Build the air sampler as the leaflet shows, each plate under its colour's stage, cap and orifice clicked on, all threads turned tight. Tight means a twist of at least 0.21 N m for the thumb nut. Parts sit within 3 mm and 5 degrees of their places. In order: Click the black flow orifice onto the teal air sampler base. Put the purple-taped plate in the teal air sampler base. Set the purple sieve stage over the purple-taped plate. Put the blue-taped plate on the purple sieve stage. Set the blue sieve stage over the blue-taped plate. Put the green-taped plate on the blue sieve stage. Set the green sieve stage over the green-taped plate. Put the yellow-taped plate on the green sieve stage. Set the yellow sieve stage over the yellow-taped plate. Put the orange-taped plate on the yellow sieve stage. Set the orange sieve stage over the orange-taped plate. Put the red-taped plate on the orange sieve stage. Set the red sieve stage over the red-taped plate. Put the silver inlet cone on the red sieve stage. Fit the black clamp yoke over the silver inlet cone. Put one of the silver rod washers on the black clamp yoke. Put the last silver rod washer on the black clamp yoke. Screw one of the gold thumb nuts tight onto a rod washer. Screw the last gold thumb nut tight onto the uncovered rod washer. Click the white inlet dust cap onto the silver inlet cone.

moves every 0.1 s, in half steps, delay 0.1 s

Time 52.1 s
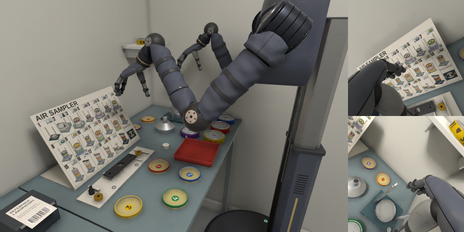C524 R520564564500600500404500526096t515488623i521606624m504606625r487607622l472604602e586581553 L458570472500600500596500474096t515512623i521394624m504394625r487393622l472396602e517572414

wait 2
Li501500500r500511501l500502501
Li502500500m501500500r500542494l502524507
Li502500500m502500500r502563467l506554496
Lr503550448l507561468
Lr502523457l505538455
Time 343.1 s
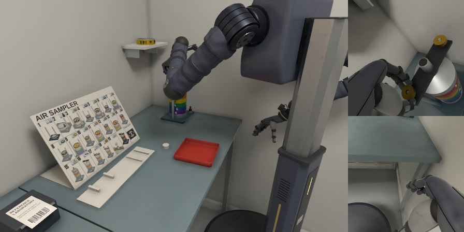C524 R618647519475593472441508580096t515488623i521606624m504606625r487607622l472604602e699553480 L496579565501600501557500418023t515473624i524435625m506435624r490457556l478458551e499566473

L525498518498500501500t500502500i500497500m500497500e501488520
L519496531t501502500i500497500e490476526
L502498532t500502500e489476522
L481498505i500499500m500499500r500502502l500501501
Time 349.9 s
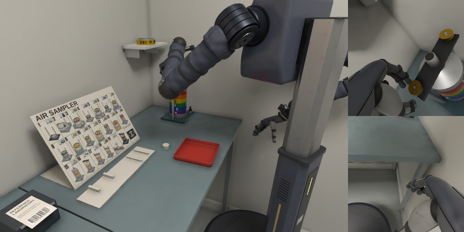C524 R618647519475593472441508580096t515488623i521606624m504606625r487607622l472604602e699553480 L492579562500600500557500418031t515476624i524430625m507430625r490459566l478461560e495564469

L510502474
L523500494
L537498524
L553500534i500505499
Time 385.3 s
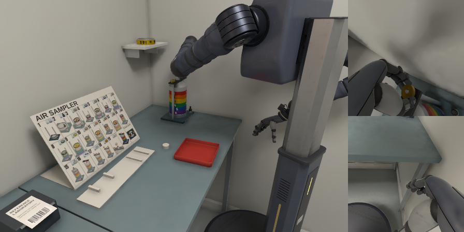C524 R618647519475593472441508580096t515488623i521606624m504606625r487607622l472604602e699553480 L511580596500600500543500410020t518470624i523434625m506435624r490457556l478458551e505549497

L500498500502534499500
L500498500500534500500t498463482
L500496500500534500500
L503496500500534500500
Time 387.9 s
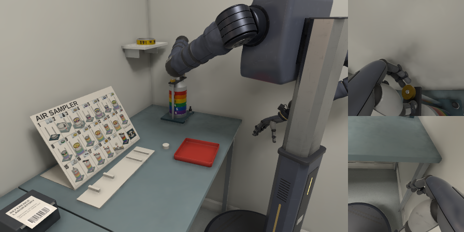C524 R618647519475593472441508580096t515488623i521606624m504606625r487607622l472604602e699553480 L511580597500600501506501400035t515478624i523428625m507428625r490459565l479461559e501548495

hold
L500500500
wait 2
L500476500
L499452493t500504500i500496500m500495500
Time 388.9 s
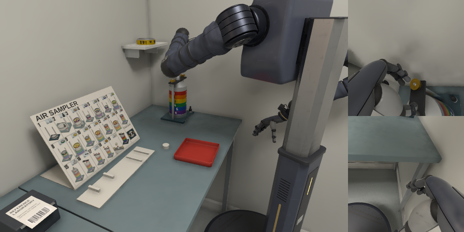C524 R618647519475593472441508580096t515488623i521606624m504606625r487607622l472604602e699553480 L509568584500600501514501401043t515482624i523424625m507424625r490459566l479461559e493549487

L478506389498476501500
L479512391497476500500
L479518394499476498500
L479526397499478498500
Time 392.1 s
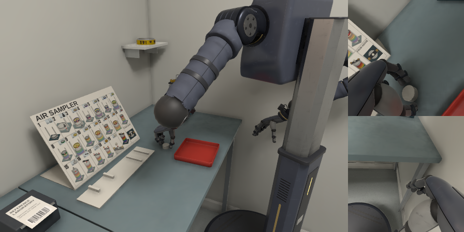C524 R618647519475593472441508580096t515488623i521606624m504606625r487607622l472604602e699553480 L488639488500600500577500436043t515482624i523424625m507424625r490459566l479461559e497560397

hold
Lt500496500i500504500m500503500
Lt500495500m500504500
Li500504500
Lt500496500i500504500m500504500
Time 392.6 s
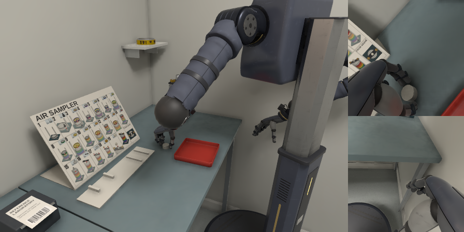C524 R618647519475593472441508580096t515488623i521606624m504606625r487607622l472604602e699553480 L488639488500600500577500436036t515478624i523427625m507427625r490459566l479461559e497560397

Li500504500m500504500
Lt500497500i500504500
Lt500497500i500504500m500504500
Li500504500m500504500
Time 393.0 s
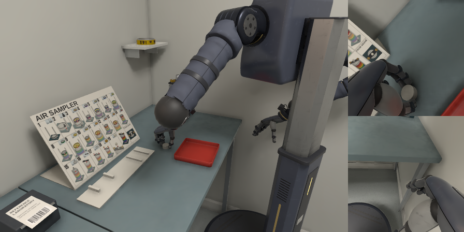C524 R618647519475593472441508580096t515488623i521606624m504606625r487607622l472604602e699553480 L488639488500600500577500436029t515475624i523432625m507431625r490459566l479461559e497560397

Lt500502500i500502500m500501500
Lt500495499
Lt501489498i500503499m499502499r500500497l500500498
Lt501485496i499505498m499505498
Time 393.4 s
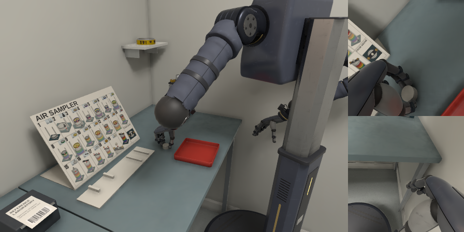C524 R618647519475593472441508580096t515488623i521606624m504606625r487607622l472604602e699553480 L488639488500600500577500436027t515475624i524434625m507432625r490459566l479461559e497560397

Lt501488497m500506498r500500497l501500497
Lt501488497i499507498m500508498r500500497
Ll501499497
Lr500500497
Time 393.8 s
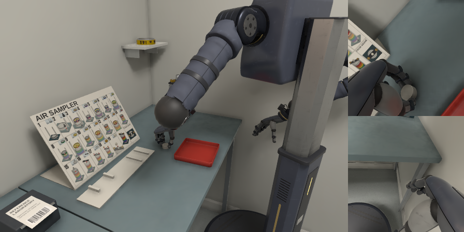C524 R618647519475593472441508580096t515488623i521606624m504606625r487607622l472604602e699553480 L488639488500600500577500436025t516473624i524434625m506432625r490459562l479461556e497560397

Lm500507498r500500497l500500498
L500496500l500500498
L501476502t500488497r500499497l500500498
L502452506
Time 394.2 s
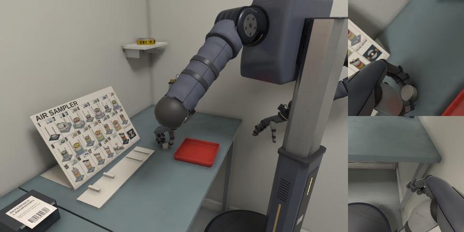C524 R618647519475593472441508580096t515488623i521606624m504606625r487607622l472604602e699553480 L488639488500600500577500436025t516473624i524434625m506432625r490459559l479460553e497560397

L503430523
L505416542500502500500r499499499l500499499e474492526
L508420561498510501500
L512428572497516500500
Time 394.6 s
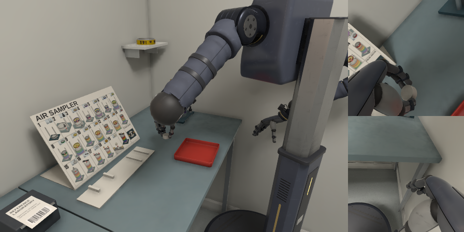C524 R618647519475593472441508580096t515488623i521606624m504606625r487607622l472604602e699553480 L489623494500600500576501435025t515473624i524434625m506432625r490458557l479460552e492558401

L513430580499518498500
L512430582500516500500r500499499l500499499
L514430584502514499500
L515428583502514499500
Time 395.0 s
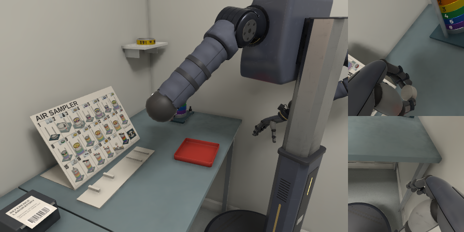C524 R618647519475593472441508580096t515488623i521606624m504606625r487607622l472604602e699553480 L492608512500600500567500426025t515473624i524434625m506432625r490458556l478459551e489563417

L512428582500514500500
L512430582500512500500
L514430584500512500500
L514428584500514500500e488488600
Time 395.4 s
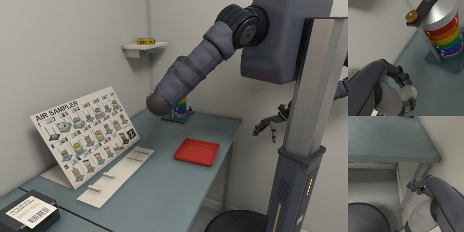C524 R618647519475593472441508580096t515488623i521606624m504606625r487607622l472604602e699553480 L495592530500600500559500420025t515473624i524434625m506432625r490457556l478458551e487565438

L512428582500514500500e488478600
L512430582500514500500
L514432584503514500500
L513434587503514500500
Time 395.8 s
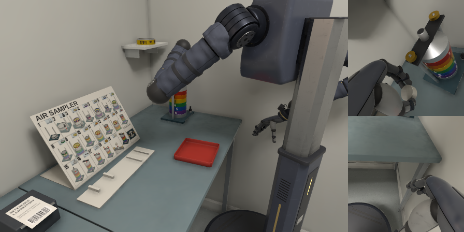C524 R618647519475593472441508580096t515488623i521606624m504606625r487607622l472604602e699553480 L498577548500600499550500414025t515473624i524434625m506432625r490457556l478458551e486560460

L515450593500514500500
L516466600500516500500
L516478603500516500500
L515488596503514500500
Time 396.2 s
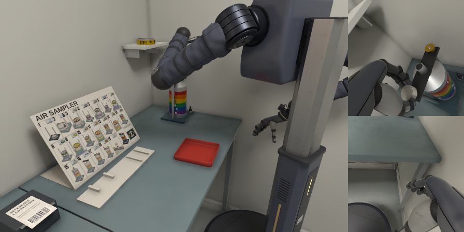C524 R618647519475593472441508580096t515488623i521606624m504606625r487607622l472604602e699553480 L502567569500600499540499408025t515473624i524434625m506432625r490457556l478458551e490552480

L510508567503510500500
L506524536503506500500
L500520513
L498508501
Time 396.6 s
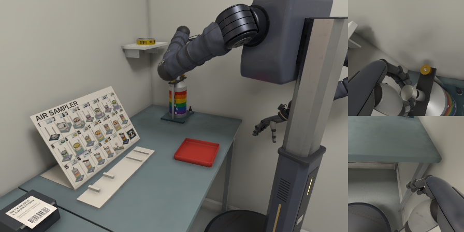C524 R618647519475593472441508580096t515488623i521606624m504606625r487607622l472604602e699553480 L504569581500600500534500406025t515473624i524434625m506432625r490457556l478458551e494551486

hold
L500500500500500500500
L500500500
hold
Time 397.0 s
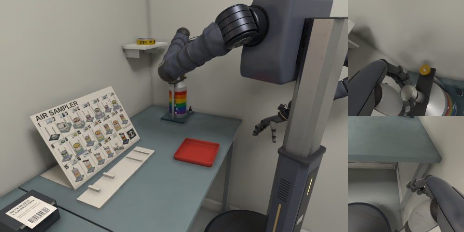C524 R618647519475593472441508580096t515488623i521606624m504606625r487607622l472604602e699553480 L504569581500600500534500406025t515473624i524434625m506432625r490457556l478458551e494551486

L500506497501500502500
L500510497503500503500
L502510499501500504500
L501510502501500504500
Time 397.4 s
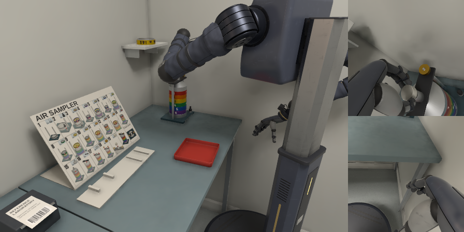C524 R618647519475593472441508580096t515488623i521606624m504606625r487607622l472604602e699553480 L504571581498600501534502406025t515473624i524434625m506432625r490457556l478458551e494552485

L501512502503500503500
L502512499503500503500
L500512497
L499512498
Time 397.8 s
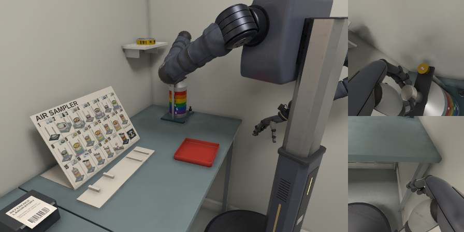C524 R618647519475593472441508580096t515488623i521606624m504606625r487607622l472604602e699553480 L504573581496600502534504406025t515473624i524434625m506432625r490457556l478458551e494553484

L497512500
L500512500
L500510500m500508497
L500508500
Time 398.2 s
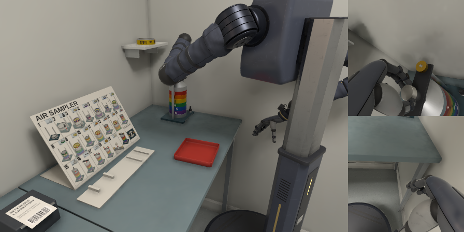C524 R618647519475593472441508580096t515488623i521606624m504606625r487607622l472604602e699553480 L504576581496600502534504406025t515473624i524434625m506432625r490457556l478458551e494554483

hold
hold
Lt501482495i498509498m500510496r500500501l500500501
L500508500t503468488i498516495m499517493
L500514500t505458480i497522492m499522489
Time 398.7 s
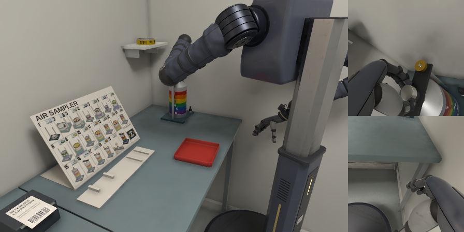C524 R618647519475593472441508580096t515488623i521606624m504606625r487607622l472604602e699553480 L504576581496600502534504406024t515473624i523435625m506433625r490457556l478458551e495554483

L500518500t505458479
L497522500t505458479i497522492m499522489
L497528500r500500499l501500499
L497530500m500523489
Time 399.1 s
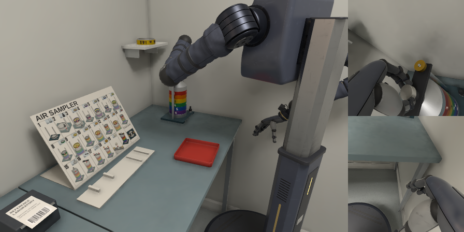C524 R618647519475593472441508580096t515488623i521606624m504606625r487607622l472604602e699553480 L504577581496600503534505406021t515471623i525437625m504434624r490457557l478458552e495555483

L496532501t505458479i495520492m503520492
L496532501
hold
hold
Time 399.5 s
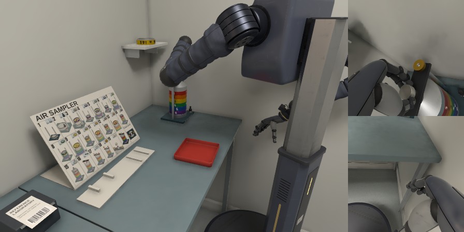C524 R618647519475593472441508580096t515488623i521606624m504606625r487607622l472604602e699553480 L505578581495600504534505406021t516471623i524436625m505433624r490457556l478458551e495555482

L495508504t505461481i496519493m500520492r500499500
L496508501493500498500t504467487i497515495m500516494r500499499
L496508501t502475491i498512496m500513495l500499499
L496502501t501483495i499508498m501509497
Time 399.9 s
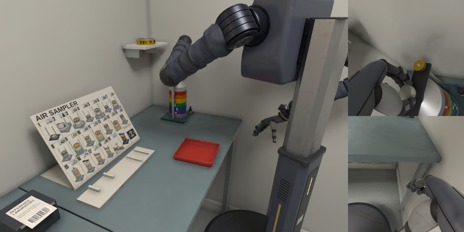C524 R618647519475593472441508580096t515488623i521606624m504606625r487607622l472604602e699553480 L504577581496600502534503406022t516472624i524436625m505433625r490457555l478458551e495555483

L497498500t500489498i498504499m501505499
L498496501t500492498i498503499m501504499
Lt500494499i498502499m501503499r500500501l500501501
Lt500495498
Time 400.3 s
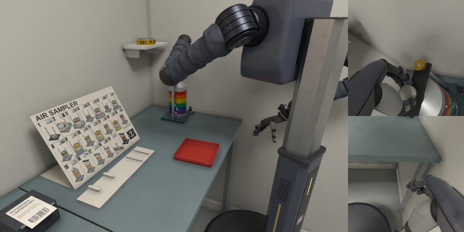C524 R618647519475593472441508580096t515488623i521606624m504606625r487607622l472604602e699553480 L504577581496600501534502406024t516473624i524435625m506432625r490457555l478457550e495554484

Lt500496499i499501500m500502500r500501502l501501502
Lr500501503l501501503
Lt500496500i500501500m500502500r500501503l501501503
Lt500497500m500501500
Lt500499500i500501500r500500499l500500499
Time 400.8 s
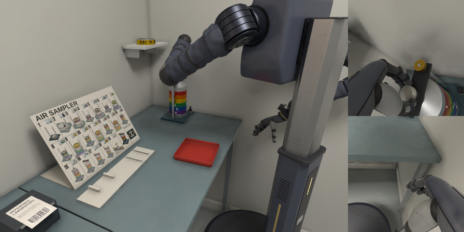C524 R618647519475593472441508580096t515488623i521606624m504606625r487607622l472604602e699553480 L504577581496600501534502406027t516475625i524434626m506432626r490458558l478459553e495554484

Lt500500499i500499500m500499500
Lt500502500i500498500m500498500
Lt500503500i500496500m500496500r500500499l500499499
Lt500504500i500496500m500496500
Lt500502500i500495500r500500501l500500501
Lr500500503l500500503
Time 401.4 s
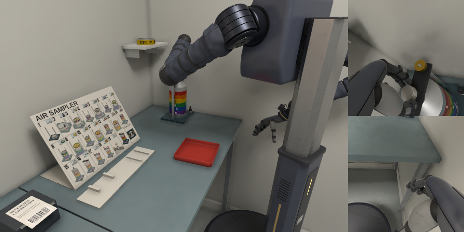C524 R618647519475593472441508580096t515488623i521606624m504606625r487607622l472604602e699553480 L504577581496600501534502406035t515479624i524429626m506427626r490458557l478458552e495554484

Lr500501503l501502505
Ll500501503
Lr500502504l501502503
Ll501501503
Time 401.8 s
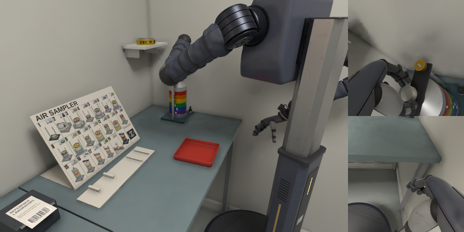C524 R618647519475593472441508580096t515488623i521606624m504606625r487607622l472604602e699553480 L504577581496600501534502406036t516479624i524427626m506427626r490459561l478460556e495554484

Lr500502503
Lr500500502l500500502
Lr500500502
L499496498t499504500i500496500m500497500
L499478498t499512500i500488500m500488500
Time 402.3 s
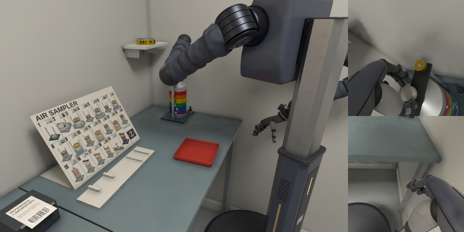C524 R618647519475593472441508580096t515488623i521606624m504606625r487607622l472604602e699553480 L504576581496600501534502406038t515479624i524427626m506426626r491460565l479461560e495554484

L500458497t500520500i500481500m500481500
L503452485t500525500i500476500m500476500
L504460466t500523498i499482499m500478499
L502478439t500514498i500488498
